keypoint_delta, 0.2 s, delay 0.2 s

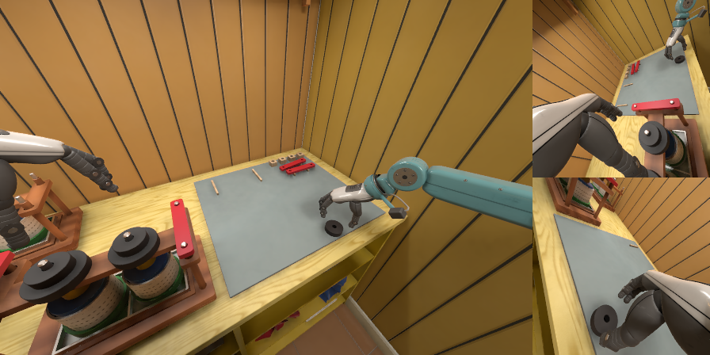R 218 419 366, 0 100 0, -85 0 53, 67, tips 15 6 125, 21 88 126, 4 88 125. L -281 182 180, 0 100 1, -32 1 -95, 94, tips 15 8 124, 21 -101 126, 4 -101 126. Base. Head -8 36. Camera 485, 0 59 81, 100 0 0

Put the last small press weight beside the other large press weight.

R498523499506501501498501504t500500500i500500500m500500500 L500500500498500495501500504t500500500i500500500m500500500 B500500500
